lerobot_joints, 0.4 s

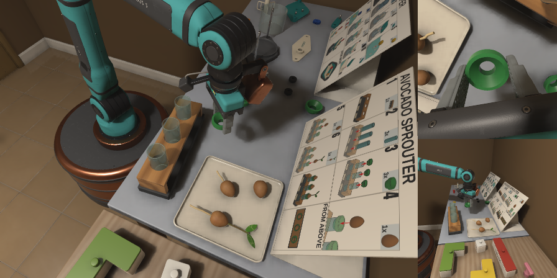R joints 19 2 95 0 82 -61, 648 -203 978, 0 0 -100, -66 75 0, 50. Camera 763 -615 1474, -20 56 -80, 94 35 1
{"j1.pos": 19.2, "j2.pos": 2.2, "j3.pos": 95.5, "j4.pos": 0.2, "j5.pos": 82.0, "j6.pos": -60.9, "grip.pos": 45}

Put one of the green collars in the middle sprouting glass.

{"j1.pos": 27.7, "j2.pos": -4.8, "j3.pos": 98.6, "j4.pos": -0.1, "j5.pos": 86.2, "j6.pos": -69.4, "grip.pos": 37}
